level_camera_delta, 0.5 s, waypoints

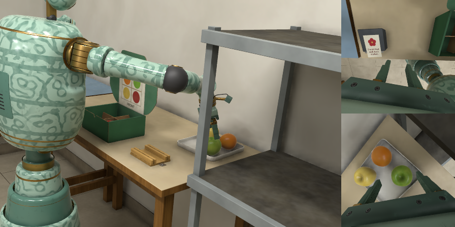R 222 562 1584, 29 95 15, 14 11 -98, 95. L -483 425 1974, 1 100 1, 48 0 -88, 41. Base. Camera 1472, 2 30 95, 100 -8 0

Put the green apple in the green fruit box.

R502552498500500500494 L500500500 B500500500
